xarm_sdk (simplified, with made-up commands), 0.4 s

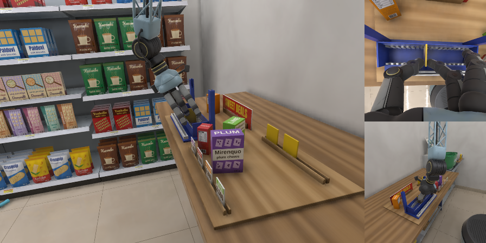R 683 265 874, 39 -20 -90, -32 -95 7, 5, tips 0 -15 175, 30 97 176, 0 13 178, -30 95 176. Camera 303 -426 1126, 44 83 -36, 87 -49 -7
arm.set_servo_cartesian([683.5, 265.3, 873.6, 175.5, -25.3, -16.6])
arm.set_gripper_position(25)
arm.move_thumb(0.0, -14.8, 174.8)
arm.move_index(30.3, 96.6, 175.7)
arm.move_middle(0.0, 13.1, 177.7)
arm.move_ring(-30.3, 94.6, 176.4)

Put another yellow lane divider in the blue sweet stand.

arm.set_servo_cartesian([682.3, 259.6, 907.7, 175.8, -26.0, -16.2])
arm.set_gripper_position(50)
arm.move_thumb(0.0, -16.6, 175.3)
arm.move_index(30.3, 119.0, 162.1)
arm.move_middle(0.0, 14.6, 177.7)
arm.move_ring(-30.3, 118.9, 161.8)
